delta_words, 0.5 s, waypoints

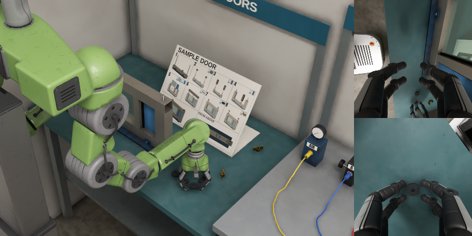R 72 1339 1231, 0 100 0, -100 0 -4, 30, tips 19 -22 147, 18 24 147, -18 25 147, -18 -24 147. L -242 1214 1395, 27 94 21, 62 -34 71, 28, tips 18 22 147, 18 -22 146, -18 -22 146, -18 21 147. Base. Camera 2121, 1 64 77, 100 -1 0

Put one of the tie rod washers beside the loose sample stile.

R down 8 tipaway 0 close 22t500512500i500489500m500491500r500511500 L right 0 close 1t500499500i500499500m500499500r500499500 B500500500
